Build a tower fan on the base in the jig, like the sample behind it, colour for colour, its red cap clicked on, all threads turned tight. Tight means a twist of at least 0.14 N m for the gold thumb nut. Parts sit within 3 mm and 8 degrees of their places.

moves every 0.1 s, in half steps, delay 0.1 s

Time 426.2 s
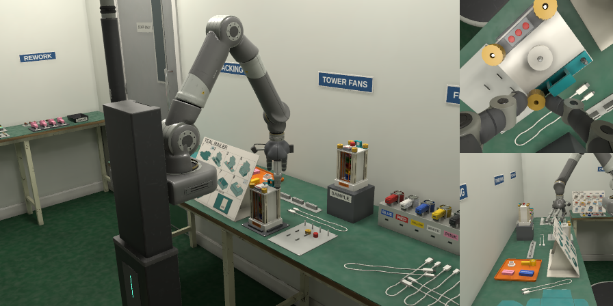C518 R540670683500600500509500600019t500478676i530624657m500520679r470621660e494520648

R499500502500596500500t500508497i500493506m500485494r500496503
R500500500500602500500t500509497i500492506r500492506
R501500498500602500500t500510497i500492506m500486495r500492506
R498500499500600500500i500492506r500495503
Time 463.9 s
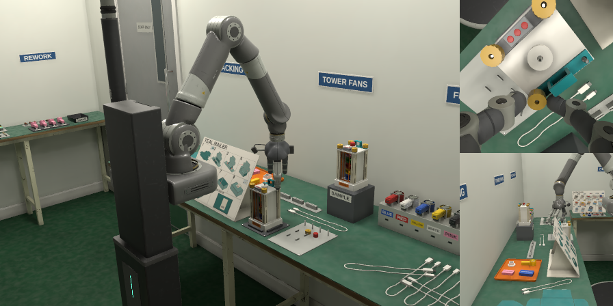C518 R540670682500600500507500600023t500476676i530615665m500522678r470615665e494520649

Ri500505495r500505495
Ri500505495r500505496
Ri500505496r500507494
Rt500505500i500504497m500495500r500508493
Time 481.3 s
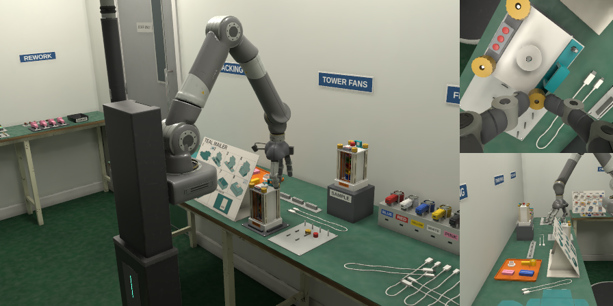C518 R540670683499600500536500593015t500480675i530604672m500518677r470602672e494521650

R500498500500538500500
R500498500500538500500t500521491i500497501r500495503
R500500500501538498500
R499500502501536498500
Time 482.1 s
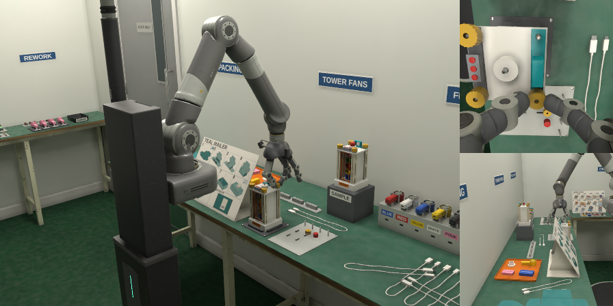C518 R540670683500600500582500558015t500480675i530595676m500518677r470595676e490521654

R500500500500538500500
R500500500500538500500e488502515
R500500500500538500500
R500498500500534500500
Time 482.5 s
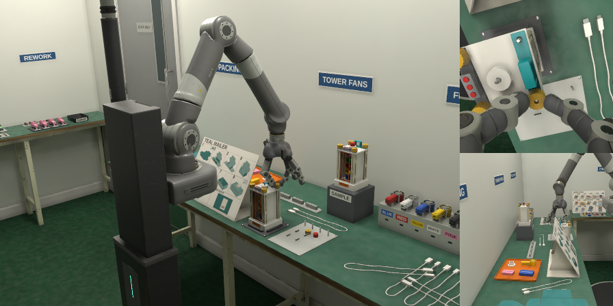C518 R540670683500600500595500532015t500480675i530595676m500518677r470595676e488521657

R500498500500522500500
R500500500
hold
hold
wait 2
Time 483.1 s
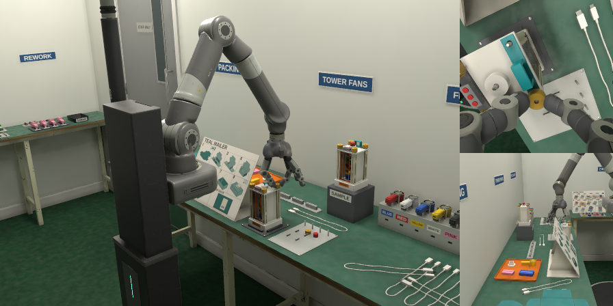C518 R540670683500600500598500520015t500480675i530595676m500518677r470595676e487521659

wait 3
Rt500511496m500483493
Rt500500499m500499500
Rt500498500m500501500
Rt500497500m500502500
Rm500502500
hold
R500500500
Rt500499500i500508496m500501500r500509496
Rt500498500i500519490m500501500r500518490
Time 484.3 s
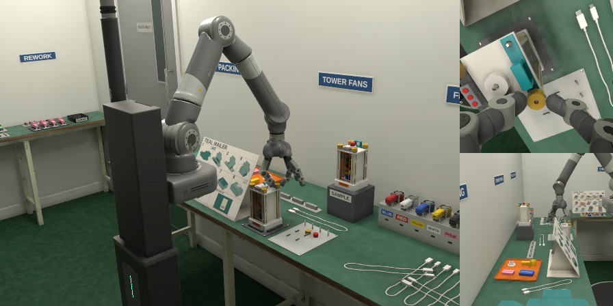C518 R540670683500600500598500519022t500477675i530595676m500522678r470595676e487521659

Ri500520488m500502500r500519489
Ri500516489r500516489
Ri500510492r500513490
Ri500509493r500510492
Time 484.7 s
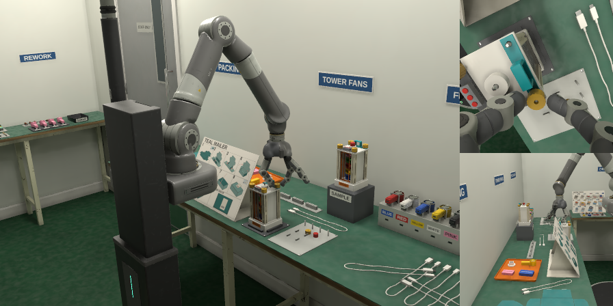C518 R540670683500600500598500519025t500475675i530615665m500523678r470614665e487521659

Rt500501500m500497499r500506495
Rt500504499i500498501m500493498r500498502
R500500500500480500500t500501500i500501499m500498500r500501499
R498500499500446500500t500499501m500502501
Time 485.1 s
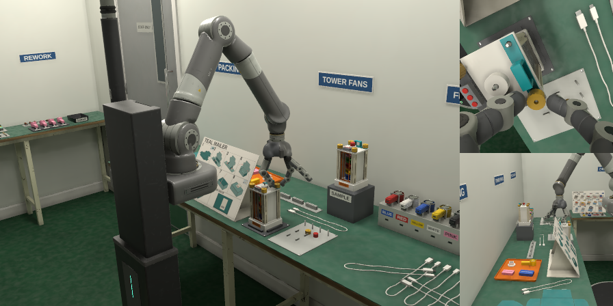C518 R540670683500600500598500519022t500476675i530623659m500521677r470623658e487521659

R499500497500422500500m500503501
R501500498500416500500m500503501
R502500501500416500500m500501500r500501499
R502500501500416500500
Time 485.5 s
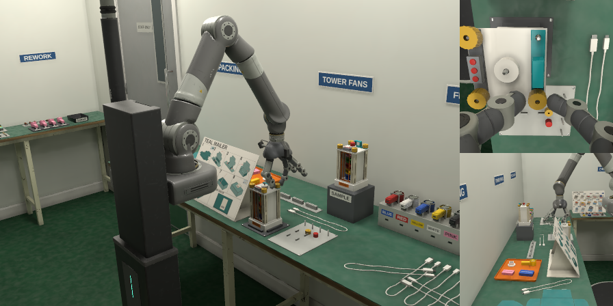C518 R540670682500600500580500559024t500475676i530624657m500523678r470624657e490521654

R500500500500416500500
R498500499500416500500
R500498500500436500500
R500498500500472500500
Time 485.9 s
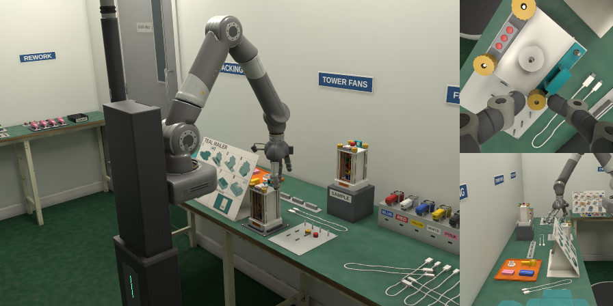C518 R540670683500600500519500598025t500475676i530624657m500523678r470625657e494520649

R500500500
hold
hold
R500500500502500501500t500505500m500495500
hold
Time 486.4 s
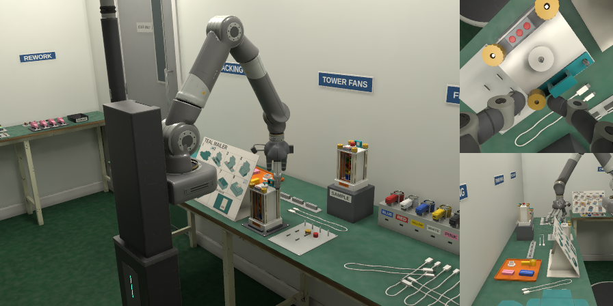C518 R540670683500600500507500600025t500475676i530624657m500523678r470625657e494520648

Rt500505500m500495500
Rt500501499m500499499
Rt500509497i500497502m500486495r500496503
Rt500517492i500494505m500474488r500493506
Rt500523490i500493506m500466483r500493506
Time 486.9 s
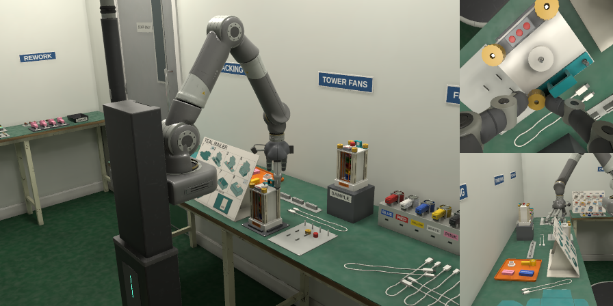C518 R540670683500600500507500600017t500479676i530622659m500519678r470622659e495520648

Ri500492506m500468484r500492506
R500498500500502500500t500517493i500492506m500474488r500492506
R500498500500516500500t500511496i500492506m500483493r500492506
R500498500500530500500t500509497i500492505m500485495r500492505
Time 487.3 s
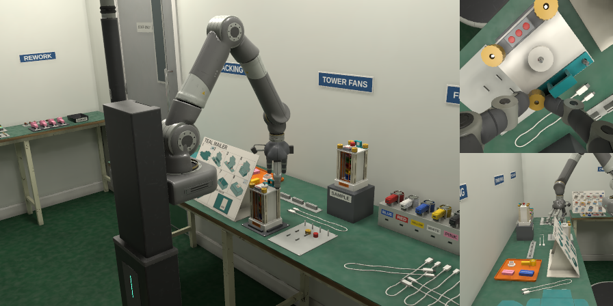C518 R540670683500600500509500600016t500480675i530613666m500519677r470613666e495520648

R500498500500536500500t500511496i500492505m500483493r500492505
R500500500500536500500t500513495i500492505m500480492r500492505
R500500500500536500500t500510496i500492505m500485494r500492505
R500500500500536500500t500511496i500493504m500483494r500492504
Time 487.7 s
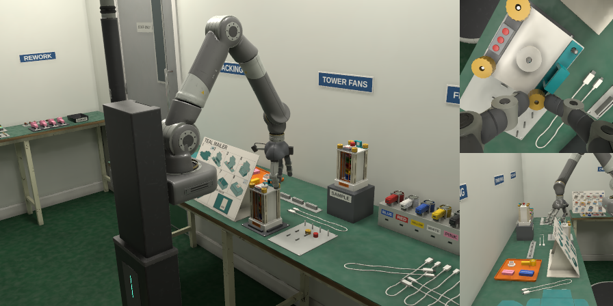C518 R540670683500600501536500593016t500480675i530604672m500519677r470604672e493520650

R500500500500528500500t500513495i500496502m500480492r500496502
R500500500500518500500t500515494m500476490r500497501
R500500500500514500500t500517493i500499500m500473488r500497501
R500500500500512500500t500520492i500499500m500470486
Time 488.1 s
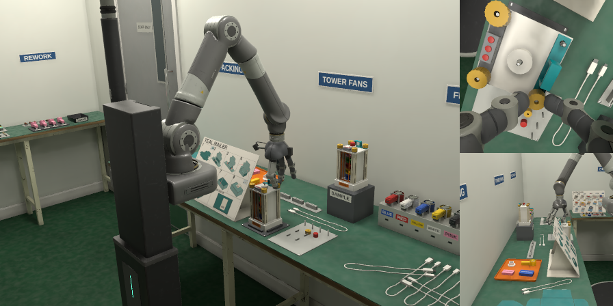C518 R540670683500600501552500585015t500480675i530598675m500518677r470597675e492520651

R500500500500512500500t500522491i500498500m500468484
R500500500500512500500t500522490i500497501
R500500500500508500500
hold
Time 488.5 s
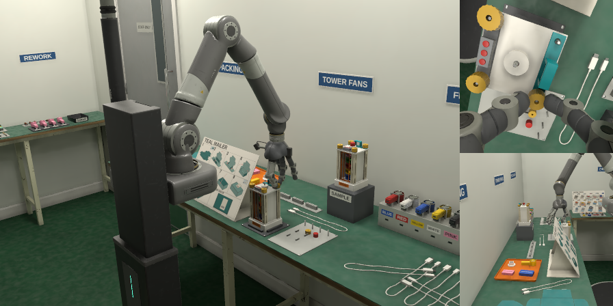C518 R540670683500600500559500581015t500480675i530596676m500518677r470595676e492520652

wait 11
Rt500511496m500483493
Rt500501500m500499500
Rt500498500m500501500
Rt500497500m500502500
Rm500502500
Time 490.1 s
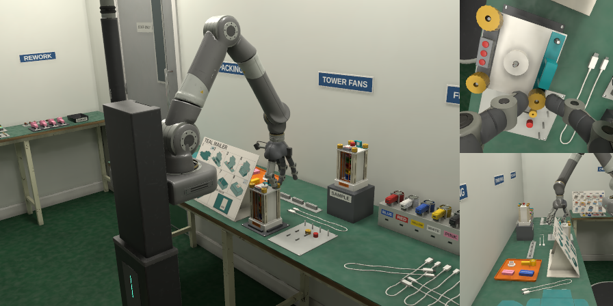C518 R540670683500600501559500581019t500478676i530595676m500520678r470595676e492520652

R500500500t500498500
hold
Ri500502499r500502499
Rt500499500i500515492m500501500r500515492
Rt500499500i500520489r500517491
Rt500499500i500520488m500501500r500516490
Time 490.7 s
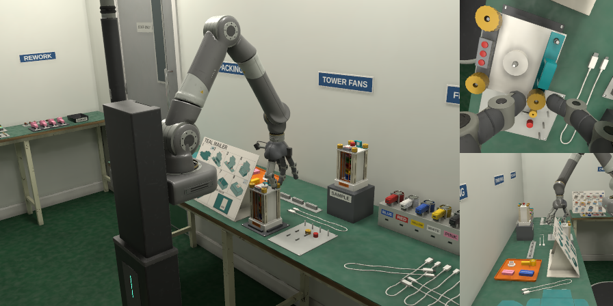C518 R540670683500600501560500580023t500476676i530603672m500522678r470603672e492520652

Rt500499500i500515489m500501500r500516489
Ri500510492r500513490
R500490500t500497500i500506494m500503500
R500472500i500504497r500504496
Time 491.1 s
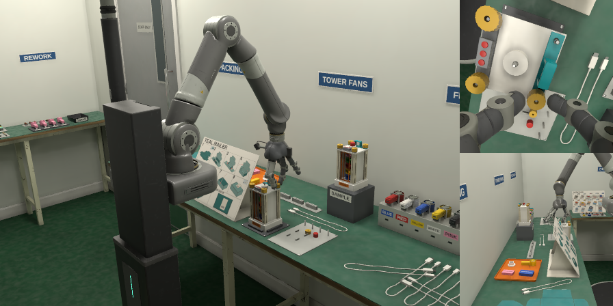C518 R540670683500600500560500580025t500475676i530622659m500523678r470622660e492520652

R511474493500504500500
R529498478500512500500
R545530467499522502500
R553556463499530502500
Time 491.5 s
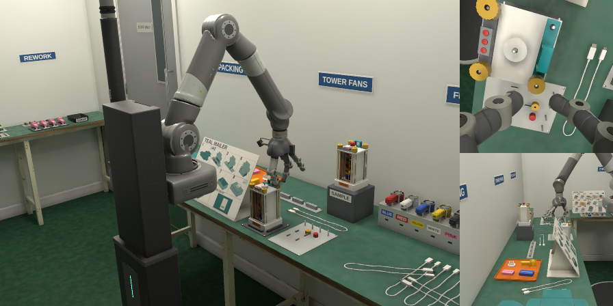C518 R544668680500600501565500576030t500472676i530625657m500526678r470624657e491519650

R555570462498532499500
R554576459499530497500e564552522
R554578459501530498500e567556515
R554578459501530498500e568560506
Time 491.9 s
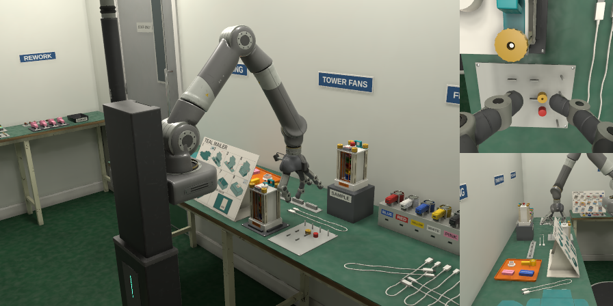C518 R556683671499600499581501559030t500472676i530625657m500526678r470624657e504529654

R551572463501528498500e561558500
R543564468501522498500e554554497
R534550476501514498500e541542497
R520534484e527530496
